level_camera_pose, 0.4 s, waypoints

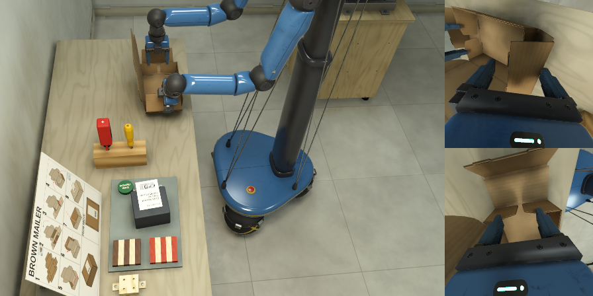R -180 1380 1565, -1 100 0, 99 1 17, 69. L -126 1366 1328, -21 84 49, 11 52 -85, 94. Base. Camera 1463, 6 78 62, 100 -7 0
R455845641499600500599501517069 L469841582479584549511552415094 B500500500

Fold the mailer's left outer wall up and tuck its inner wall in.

R456848642500600500599500517070 L467840587478567571508574433062
